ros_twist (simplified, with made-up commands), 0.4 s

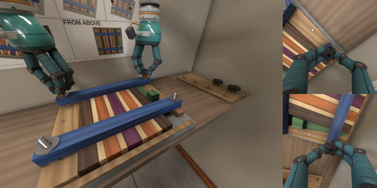R 505 -177 92, 0 4 -100, 89 46 2, 21, tips 0 -19 145, 12 19 146, -12 19 146. L 480 93 92, 1 -1 -100, 64 77 0, 21, tips 0 19 144, 12 -19 146, -12 -20 146. Base. Head -22 33. Camera 190 -33 212, 78 -31 -55, -37 -93 0

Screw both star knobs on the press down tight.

right_twist: {linear: {x: 0.000, y: 0.001, z: 0.000}, angular: {x: 0.00, y: 0.07, z: -2.00}}
right_gripper: {position: 0.005}
right_thumb: {thumb_x: 0.000, thumb_y: -0.004, thumb_z: 0.001}
right_index: {index_x: 0.000, index_y: 0.003, index_z: 0.000}
right_middle: {middle_x: 0.000, middle_y: 0.003, middle_z: 0.002}
left_twist: {linear: {x: -0.001, y: 0.000, z: 0.000}, angular: {x: 0.01, y: -0.02, z: -1.98}}
left_gripper: {position: 0.006}
left_thumb: {thumb_x: 0.000, thumb_y: -0.003, thumb_z: -0.001}
left_index: {index_x: 0.000, index_y: 0.005, index_z: 0.000}
left_middle: {middle_x: 0.000, middle_y: 0.004, middle_z: -0.001}
cmd_vel: {linear: {x: 0.000, y: 0.000}, angular: {z: 0.000}}
head: {pan: 0.00, tilt: 0.00}
